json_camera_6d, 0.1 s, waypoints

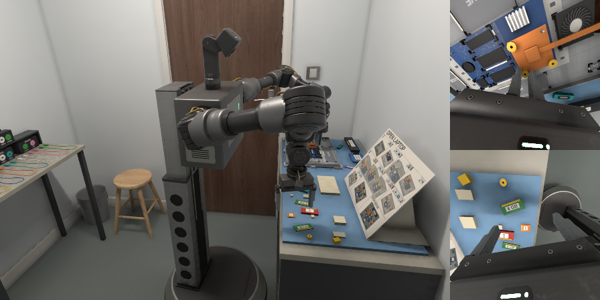R 250 199 1029, 4 91 40, -99 7 -7, 110. L 534 -38 1637, 5 92 40, 73 -30 62, 15. Base. Camera 1509, -4 -91 -40
{"right": {"position": [0.250, 0.199, 1.029], "rotation": [0.095, 0.398, -0.912, -0.995, 0.074, -0.071], "gripper": 0.110}, "left": {"position": [0.534, -0.038, 1.637], "rotation": [-0.685, -0.261, 0.680, 0.727, -0.305, 0.615], "gripper": 0.015}, "base": [0.000, 0.000, 0.000]}

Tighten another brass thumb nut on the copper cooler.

{"right": {"position": [0.250, 0.198, 1.029], "rotation": [0.099, 0.401, -0.911, -0.994, 0.077, -0.074], "gripper": 0.110}, "left": {"position": [0.533, -0.038, 1.637], "rotation": [-0.035, -0.396, 0.918, 0.998, -0.053, 0.015], "gripper": 0.010}, "base": [0.000, 0.000, 0.000]}
